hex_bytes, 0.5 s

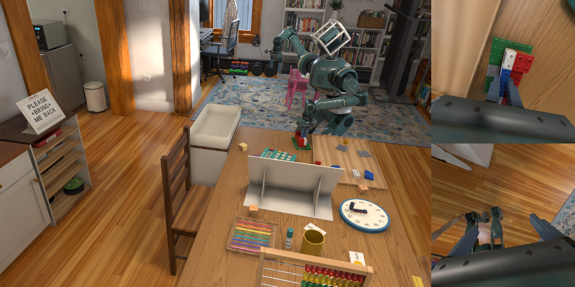R 481 713 2476, 0 100 0, -34 0 94, 110. L 583 962 1814, -2 100 2, -100 -2 0, 15. Base. Camera 1768, 1 49 87, 100 -1 0

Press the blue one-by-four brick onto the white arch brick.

8008008008008008000008047FF83C800800800BB2800800800
